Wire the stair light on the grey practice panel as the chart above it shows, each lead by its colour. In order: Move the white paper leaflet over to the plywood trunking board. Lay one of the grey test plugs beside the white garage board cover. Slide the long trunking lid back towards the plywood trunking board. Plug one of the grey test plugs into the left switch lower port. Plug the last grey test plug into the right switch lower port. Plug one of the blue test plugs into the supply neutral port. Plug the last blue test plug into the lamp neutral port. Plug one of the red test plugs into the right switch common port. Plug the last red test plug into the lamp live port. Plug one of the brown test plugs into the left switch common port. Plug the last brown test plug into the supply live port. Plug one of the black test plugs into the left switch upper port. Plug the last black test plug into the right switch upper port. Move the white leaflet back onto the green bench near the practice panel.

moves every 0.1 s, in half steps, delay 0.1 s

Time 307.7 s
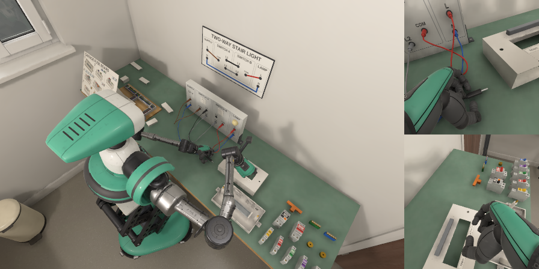C554 R565743377515586549570526433013t517527606i517567608m506544574r490540566l478539560e518696287 L518787410532590470431500428014t517473607i517433607m507457574r490460566l478461560e407756441

hold
Lt500498500i500502500
Lt500495500i500504501
Li500504501
Li501505500
Li501506500
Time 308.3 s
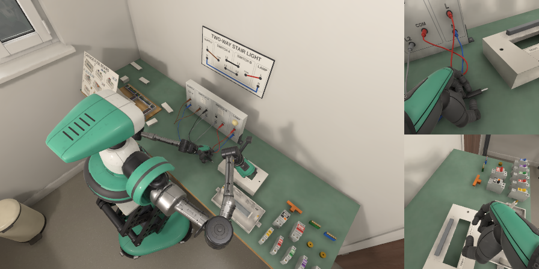C554 R565743377515586549570526433013t517527606i517567608m506544574r490540566l478539560e518696287 L518787410532590470431500428007t517469607i518437608m507457574r490460566l478461560e407756441

Lt500499500i501505500
Lt500498500i500505500
Lt500497500i500505500
Lt500496500i500503500
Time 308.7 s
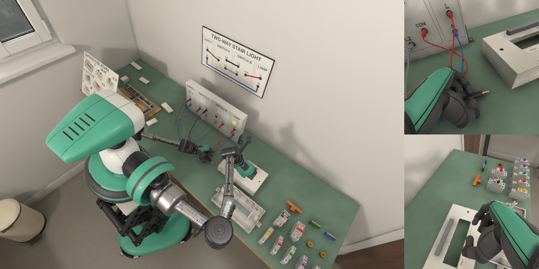C554 R565743377515586549570526433013t517527606i517567608m506544574r490540566l478539560e518696287 L518787410532590470431500428002t517467607i518443609m507457574r490460566l478461560e407755441

Lt501498498i501503498r500500499l500500499
Lt501494496i502507495m500500497r500500497l501499498
Lt501490494i502510493l501499497
Lt501491495m500500497r500500497
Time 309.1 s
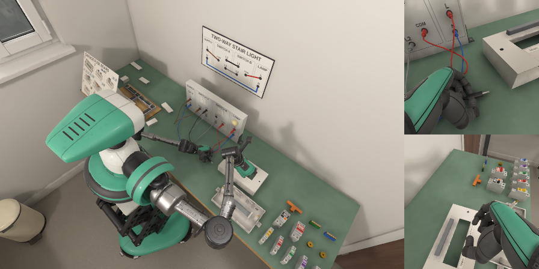C554 R565743377515586549570526433013t517527606i517567608m506544574r490540566l478539560e518696287 L518787410532590470431500428000t518466606i519444607m507457572r490460564l479461558e407756441

L500494500t501490495i502510495m500500497r500500497l501500498
L500488500t500493497i501508497m500500497r500500497l500500498
L500478500t500496498i500505498m500500497r500500497l500500498
L500472500t500496498m500500497r500500497l500500498
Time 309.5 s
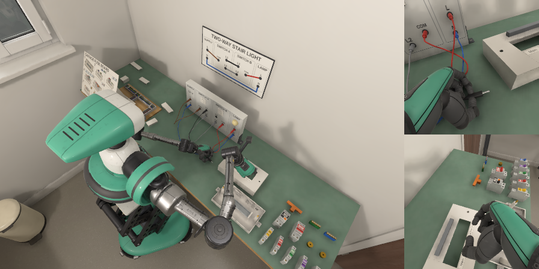C554 R565743377515586549570526433013t517527606i517567608m506544574r490540566l478539560e518696287 L518784410532590470431500428000t518466606i519445608m507457568r490460561l479460555e408755441

L500466500m500500497l500499498
L500464500m500500497r500499497l500499498
L500476500
Lm500499498l500499498
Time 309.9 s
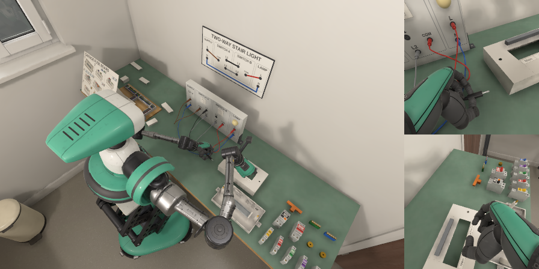C554 R565743377515586549570526433013t517527606i517567608m506544574r490540566l478539560e518696287 L518778410532590470431500428000t518466606i519444608m507457564r490459557l478459552e409754441

L500498500
Lm500499499r500499499l500499499
L500496500
L497480503499494502500
L494460510497488505500r499498499
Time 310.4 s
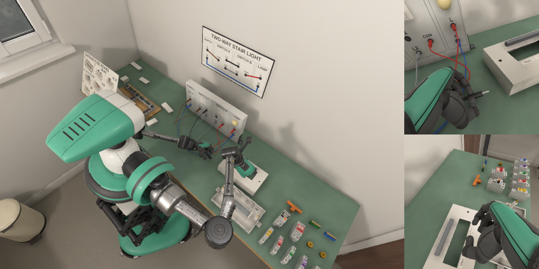C554 R565743377515586549570526433013t517527606i517567608m506544574r490540566l478539560e518696287 L518777410532590470431500427001t518466606i519444608m507455563r490458556l478458551e410754441

L490448517493476506500e520490499
L487446522492464508500
L488446526490456509500t501495498i501506497
L487448528488452509500t501493497i502507496
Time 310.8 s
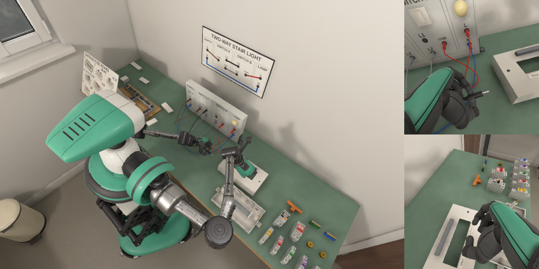C554 R565743377515586549570526433013t517527606i517567608m506544574r490540566l478539560e518696287 L516767414534590472448493415001t518466606i519444608m507455563r489457556l478458551e415752439

L488452530486450510500t501492496i502508495e535484484
L488454532486450508500t501491496i502509495e538472502
L489458534485450506500t501490495i501510494e534464518
L490462538485450506500e531460523
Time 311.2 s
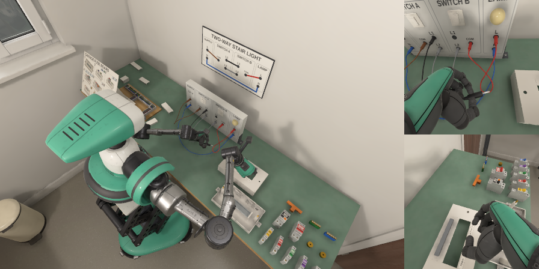C554 R565743376515586549570526433013t517527606i517567608m506544574r490540566l478539560e518696287 L513756421538589476482481403001t518466606i520445608m507455563r489457556l478458551e422747439

L492464539485452504500i501510494e526452536
L493468543484452502500t502491495i502509495e520426565
L495476551485450500500t502490495i500510494e511420572
L495482559485450500500t502489494e505430557
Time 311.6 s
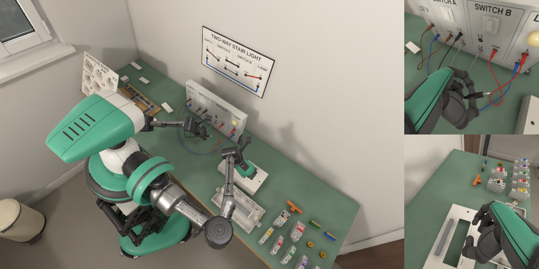C554 R565743376515586549570526433013t517527606i517567608m506544574r490540566l478539560e518696287 L512750429544588479513471405000t517466606i523445608m507455563r489457556l478458551e426738447

L500496560485452498500e500452537
L505504563484452496500e497466528
L510520561484454494500t501493496i501507496e496480518
L515534562486454494500t501496498i501504498e497496505
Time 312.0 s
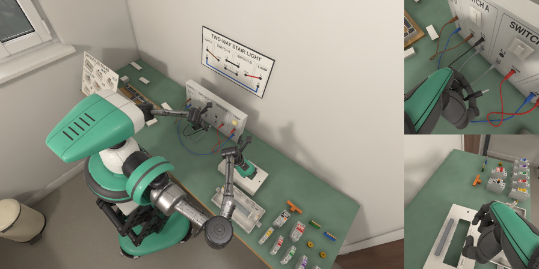C554 R565743377515586549570526433013t517527606i517567608m506544574r490540566l478539560e518696287 L513749444552584489548459422000t518465606i519445608m507455563r489457556l478458551e426726457

L522540558490458492500
L527540553492464494500t501495498i501505497
L529532544495476495500t501494497i501506496
L526522534497488497500t500493497i501507496
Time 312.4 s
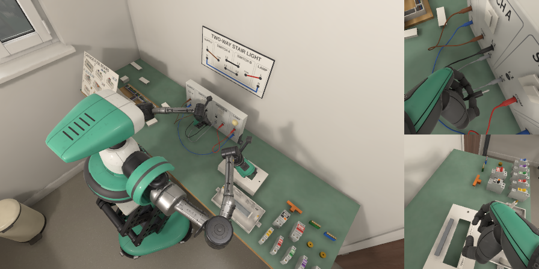C554 R565743377515586549570526433013t517527606i517567608m506544574r490540566l478539560e518696287 L518757456558581498566451443001t518466606i519445608m507455563r489457556l478458551e428726454

L515510519t501492496i502508496
L504502507t501491495i502509495
L500498500500500500500t501490495i502510494
Lt500493497i500507496
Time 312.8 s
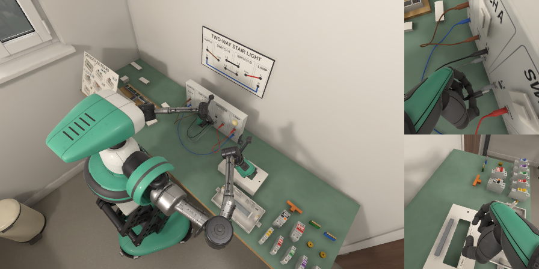C554 R565743377515586549570526433013t517527606i517567608m506544574r490540566l478539560e518696287 L521759460559581499567450445001t518466606i520445608m507455563r489457556l478458551e429726454

Lt501496498i499505497
L500500500
hold
hold
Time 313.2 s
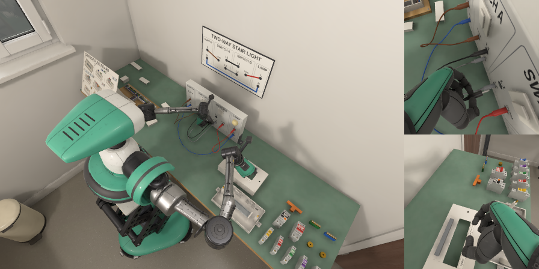C554 R565743377515586549570526433013t517527606i517567608m506544574r490540566l478539560e518696287 L521759460559581499567450445001t519466606i519445608m507455563r489457556l478458551e429726454

hold
hold
hold
hold
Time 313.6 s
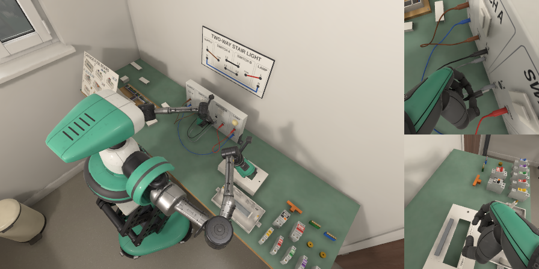C554 R565743377515586549570526433013t517527606i517567608m506544574r490540566l478539560e518696287 L521759460559581499567450445001t519466606i519445608m507455563r489457556l478458551e429726454

hold
L506500513498508501500
L511500526497516503500
L511498526497512503500
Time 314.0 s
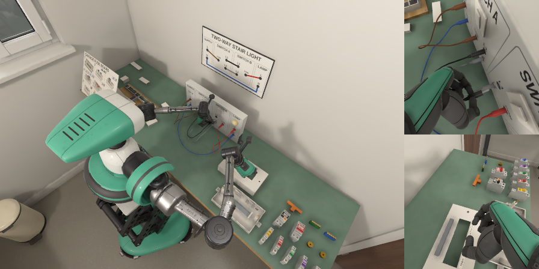C554 R565743376515586549570526433013t517527606i517567608m506544574r490540566l478539560e518696287 L522760461558581496565450443001t519466606i519445608m507455563r489457556l478458551e429726454

L511498516
L508498508
L506498507
L506498507
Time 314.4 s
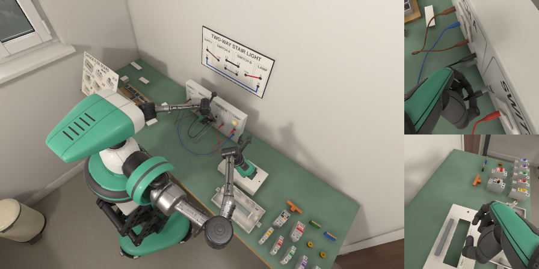C554 R565743377515586549570526433013t517527606i517567608m506544574r490540566l478539560e518696287 L524759465557582493564450441001t519466606i519445608m507455563r489457556l478458551e430723454

L506500507
L505500505
L504500505
hold
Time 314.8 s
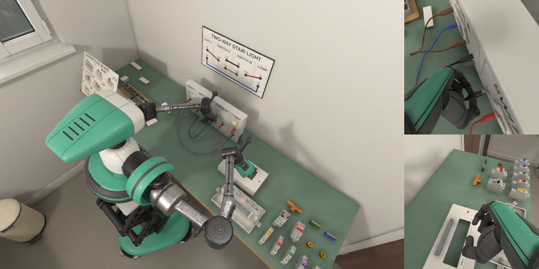C554 R565743377515586549570526433013t517527606i517567608m506544574r490540566l478539560e518696287 L525759466557582493564450441001t518466606i519445608m507455563r489457556l478458551e431722453

Lt500495498
Lt500494497i501506496
Lt501493497i501507496
Lt501492496i501508495
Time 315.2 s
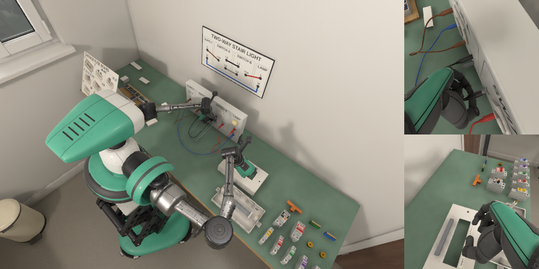C554 R565743377515586549570526433013t517527606i517567608m506544574r490540566l478539560e518696287 L525759466558582493564450441001t518466606i519445608m507455563r489457556l478458551e431722453

Lt502491496i502509495
Lt501492496
Lt501495498i501505497
Lt501494497i500507496
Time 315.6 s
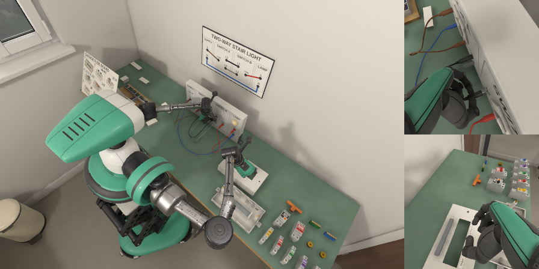C554 R565743377515586549570526433013t517527606i517567608m506544574r490540566l478539560e518696287 L525759466557582493564450441001t518466606i520444608m507455563r489457556l478458551e431722453

Lt501493497i500508496
Lt501496498i500505497
hold
hold
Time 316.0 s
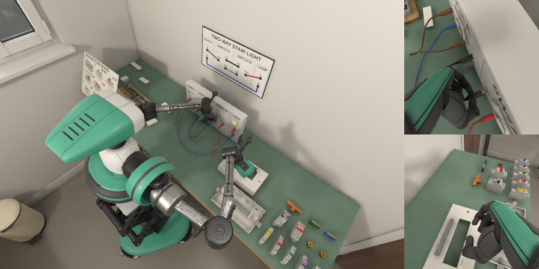C554 R565743376515586549570526433013t517527606i517567608m506544574r490540566l478539560e518696287 L525759466558582493564450441001t518466606i519445608m507455563r489457556l478458551e431722453

L505500503t501494497i501506497r500500501
L510502506t501490495i502510494m500500501l501500501
L511500509t502487493i503513492
L512500513t503484491i504515490
L512500513t503482489i504517488m500500499r500500499
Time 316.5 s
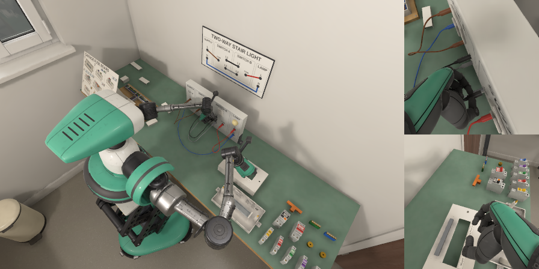C554 R565743376515586549570526433013t517527606i517567608m506544574r490540566l478539560e518696287 L527759467557582493564450441000t518465606i519445608m507455564r490457557l478458552e433721452

L512500515t504480488i505520486l500500499
L514500515t504478486i505522484e508482500
L515500517t505476484i506523481e507480502
Le504486501
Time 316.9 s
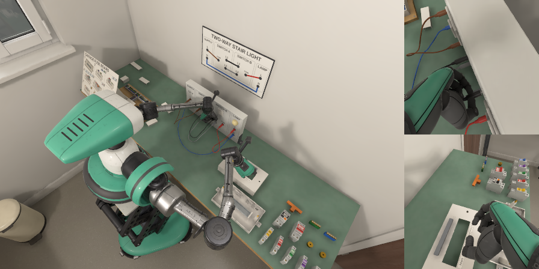C554 R564743376515586549570526433013t517527606i517567608m506544574r490540566l478539560e518696287 L528759468557582493564450441000t516464605i519444608m507455563r490457556l478458551e434719452

Li506524481
hold
hold
hold
L504502505
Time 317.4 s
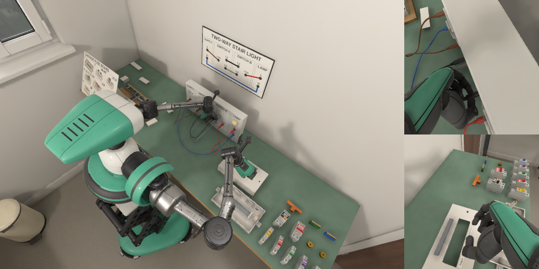C554 R564743376515586549570526433013t517527606i517567608m506544574r490540566l478539560e518696287 L528759468557582493564450441000t516464605i519444608m507455563r490457556l478458551e434718452

L498500501
L497500497500502500500
hold
hold
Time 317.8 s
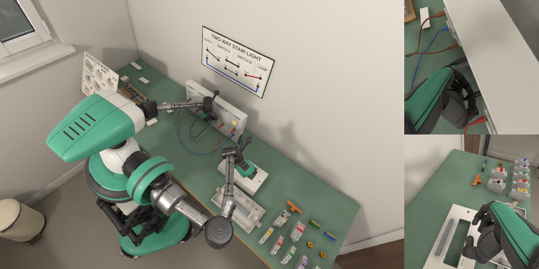C554 R565743377515586549570526433013t517527606i517567608m506544574r490540566l478539560e519696287 L528759468558581493563450441000t517464606i519445608m507455563r490457556l478458551e433719453

L499500498t503479486i505521484m500499499
Lt502483489i504517488m500499498r500499498l500499499
Lt501486492i503514491
Lt501488493i502512492m499500500r500500499
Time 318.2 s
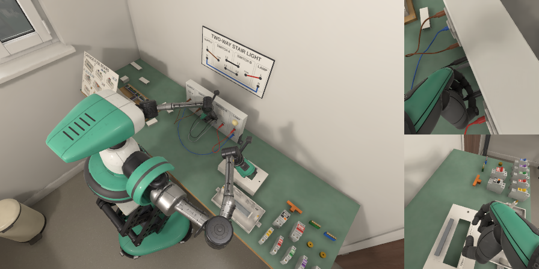C554 R565743377515586549570526433013t517527606i517567608m506544574r490540566l478539560e518696287 L528759468558581493563450441000t517465606i519445608m507454561r490456554l478457550e433719453

Lt500496498i501505498m500500501r500500501l500501501
Lt500501500i499500500r500501501
L500500500i498499500
Lt499502500i499498500
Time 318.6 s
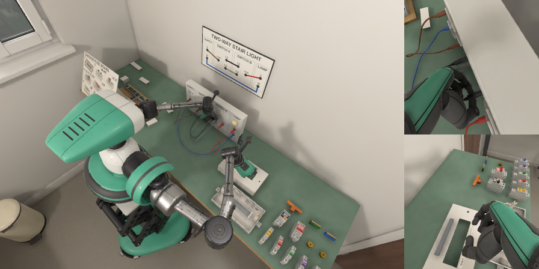C554 R565743377515586549570526433013t517527606i517567608m506544574r490540566l478539560e518696287 L528759468558581493563450441002t518466606i519443609m507454562r490457555l477458551e433719453

Lt500502500i500498500
Lt500506500i499493499m500501502r500500502l501500501
Lt499510501i498489499m500501506r500501504l500500503
Lt500506500i499492499r500502507l501501504
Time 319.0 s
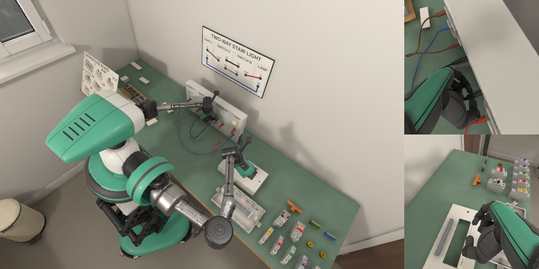C554 R565743376515586549570526433013t517527606i517567608m506544574r490540566l478539560e518696287 L528759468558581493563450441012t517473606i518436608m507455564r490458558l478458552e433719453

Lt500501500i500497500m499500506r500501504l501502506
L498496499t500501500i500497500m499500506r500500504l501501503
L483480498t499506500i499493500m500501505r500500502l500500502
L465462499m500501504r500500502l500500502
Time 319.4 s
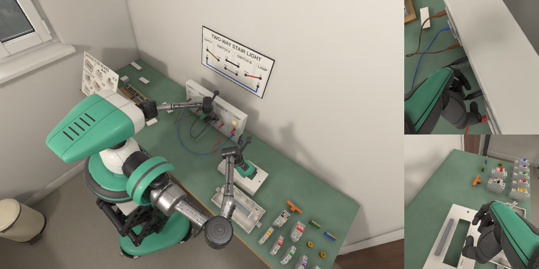C554 R565743377515586549570526433013t517527606i517567608m506544574r490540566l478539560e518696287 L526758468558581493563450441019t517477607i517429608m506456572r490459563l478460557e432720454

L446444506502506499500r500500502
L435434513502514499500e448494552
L432426525504522501500r500501501l501501501e438472560
L432422531504528501500r500501501e435462559
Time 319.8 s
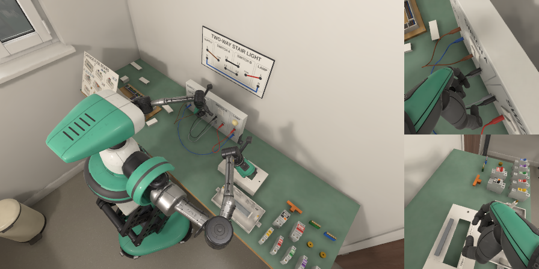C554 R565743377515586549570526433013t517527606i517567608m506544574r490540566l478539560e518696287 L515747469558581490559451436025t516481606i516425608m506457574r490459565l478460559e424720461

L433420537504530501500
L436420538504532499500
L438420540506536498500e431454544
L440420539506536498500e429450538
